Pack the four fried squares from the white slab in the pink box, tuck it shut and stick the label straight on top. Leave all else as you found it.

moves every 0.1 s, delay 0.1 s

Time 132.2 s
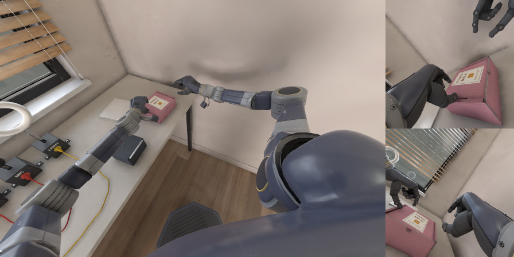C553 R475612402425557532447418523018t515524624i515570626m507544574r490540566l478539559e573572330 L432628385497581558504558419017t517473624i515427625m506456574r490460566l478461560e398602263

L494498491t495520501e494498495
L497489494t495520501e493493501
L499476493500499501500t496518500
L501465487503497501500t498510499
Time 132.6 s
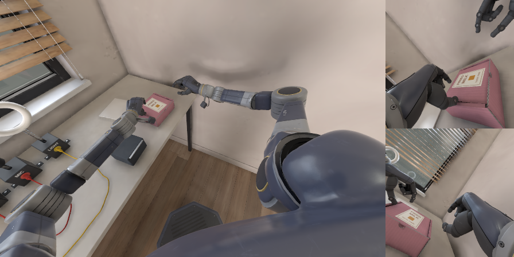C553 R475612402425557532447418523018t515524624i515570626m507544574r490540566l478539559e573572330 L430626382497581558505558419029t514485625i515427625m506456574r490460566l478461560e395601261

L504465476507494501500t501494500
L507471466509491501500t503487500
L507474462510490501500t503486500e511525477
L505476465510491502500e511521480
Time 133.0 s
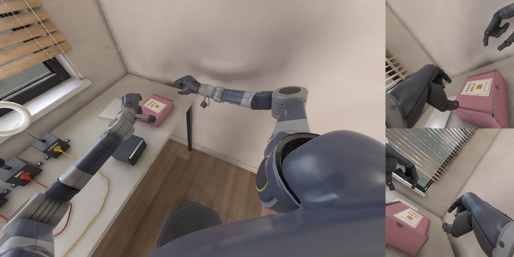C553 R475612402425557532447418523018t515524624i515570626m507544574r490540566l478539559e574572330 L432612372491576564510565424032t513488625i515427625m506456574r490460566l478461560e395605255

L503485478507494501500e508514488
hold
hold
L500500499
